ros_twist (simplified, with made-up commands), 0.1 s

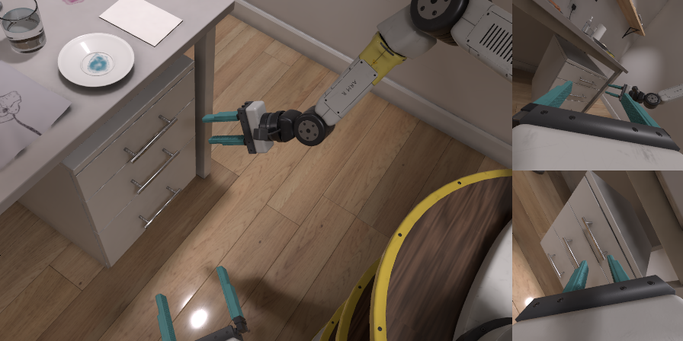R 753 -174 91, 84 26 -48, 54 -24 81, 44. L 528 184 184, 79 -61 -7, -54 -74 40, 110. Camera 330 419 1066, 24 -49 -84, -82 -56 9

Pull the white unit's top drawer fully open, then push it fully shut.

right_twist: {linear: {x: 0.148, y: 0.144, z: -0.083}, angular: {x: -0.59, y: -0.09, z: 0.11}}
right_gripper: {position: 0.044}
left_twist: {linear: {x: 0.001, y: 0.005, z: -0.002}, angular: {x: 0.00, y: 0.00, z: 0.00}}
left_gripper: {position: 0.110}
